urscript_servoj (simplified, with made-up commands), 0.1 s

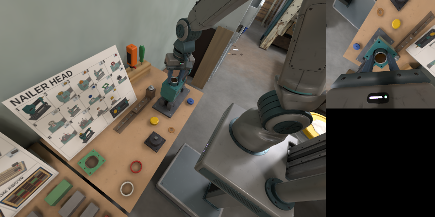R joints -23 21 -32 127 18 37 20, 443 -30 206, 0 0 -100, 66 75 0, 38. Torso joints 594. Base. Camera 253 453 650, 24 -56 -79, -81 -57 16
servoj([-0.4015, 0.3594, -0.5511, 2.2193, 0.3180, 0.6396, 0.3438])
rq_move(166)
set_torso([0.594])
set_base([0.000, 0.000, 0.0000])

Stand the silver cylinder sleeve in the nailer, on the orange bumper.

servoj([-0.3900, 0.3743, -0.5389, 2.2250, 0.3346, 0.6192, 0.3286])
rq_move(180)
set_base([0.000, 0.000, -0.0003])
